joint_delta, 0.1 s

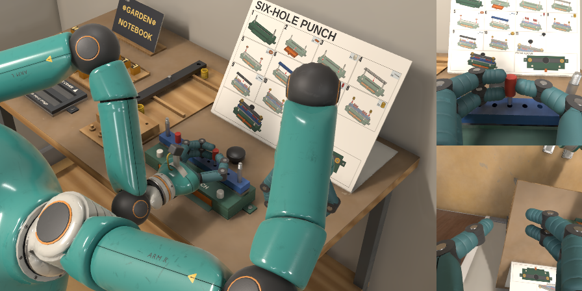R joints 152 112 -93 111 -66 112 109, 381 -413 213, 0 0 -100, -25 97 0, 40, tips 0 -29 146, 12 28 146, -12 28 146. L joints 150 0 -119 106 -136 107 59, 497 -118 90, 100 2 -3, 2 -100 -2, 9, tips 0 15 129, 12 -11 130, -12 -11 130. Torso joints 349. Base. Camera -193 -803 909, 55 54 -64, 71 -71 1

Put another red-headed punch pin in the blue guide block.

R501500501500500501500501t500500500i500500500m500500500 L500496496498502498504491t500495497i500505498m500505498 B500500500
